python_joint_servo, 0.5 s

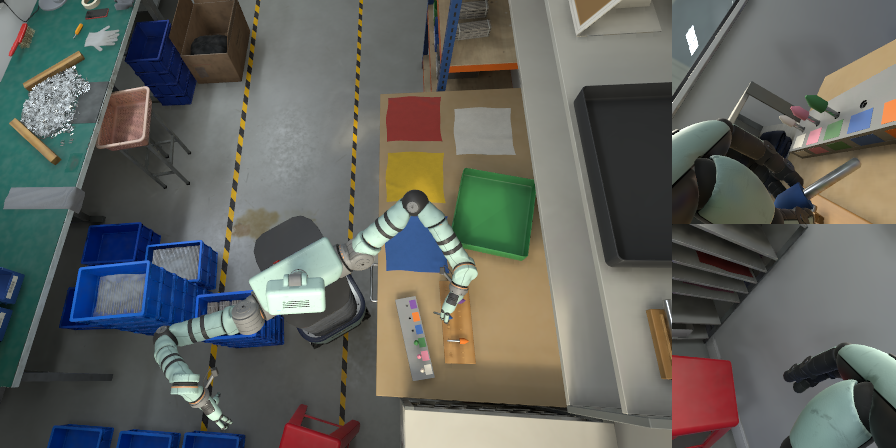R joints 143 136 -82 127 138 -108 58, 378 -423 197, 0 0 -100, 100 0 0, 81, tips 13 -10 103, 18 89 104, 3 90 105. L joints 43 134 -50 110 4 53 53, 478 402 90, 33 -18 -93, -48 81 -33, 15, tips 12 -25 104, 19 -51 106, 3 -52 105. Torso joints 92. Base. Camera 565 115 1592, -38 7 -92, 47 87 -13
right.servo_j([2.493, 2.377, -1.434, 2.221, 2.405, -1.892, 1.010])
right.gripper.move(0.081)
right.move_thumb(0.013, -0.010, 0.103)
right.move_index(0.018, 0.089, 0.104)
right.move_middle(0.003, 0.090, 0.105)
left.servo_j([0.756, 2.345, -0.873, 1.925, 0.063, 0.920, 0.925])
left.gripper.move(0.015)
left.move_thumb(0.012, -0.025, 0.104)
left.move_index(0.019, -0.051, 0.106)
left.move_middle(0.003, -0.052, 0.105)
torso.move(0.092)
base.move(0.000, 0.000, 0.000)

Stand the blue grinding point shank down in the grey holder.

left.servo_j([0.946, 2.326, -1.005, 2.026, 0.102, 0.925, 0.587])
left.gripper.move(0.000)
left.move_thumb(0.015, -0.039, 0.100)
left.move_index(0.018, -0.041, 0.102)
left.move_middle(0.003, -0.049, 0.103)
